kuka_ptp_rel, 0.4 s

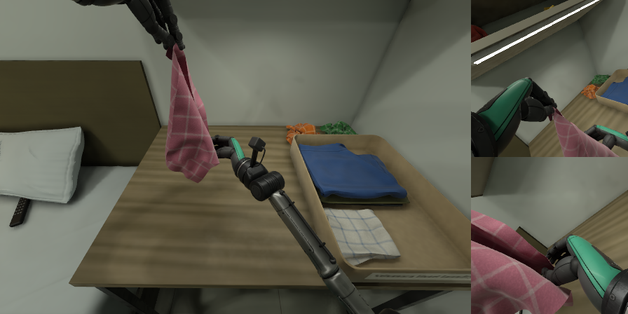R joints 26 8 -32 100 25 -25 79, 579 90 962, 25 97 -8, 97 -25 0, 15, tips 15 32 124, 21 62 125, 4 62 125, -12 61 122, -28 63 110. L joints 82 44 -33 108 69 -74 27, 557 113 1221, 34 -36 -87, -80 38 -46, 0, tips 13 -44 124, 22 -48 125, 5 -49 127, -13 -47 122, -27 -49 109. Torso joints 225. Base. Head 0 32. Camera 154 0 1284, 76 0 -65, 0 -100 0

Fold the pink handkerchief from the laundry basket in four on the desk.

R: GRIP(7.0)
R: SET_thumb({thumb_x -0.4, thumb_y 2.5, thumb_z 1.4})
R: SET_index({index_x 0.0, index_y -4.5, index_z 0.6})
R: SET_middle({middle_x 0.0, middle_y -4.7, middle_z 1.6})
R: SET_ring({ring_x 0.0, ring_y -4.9, ring_z 0.0})
R: SET_little({little_x 0.0, little_y -7.1, little_z 0.0})
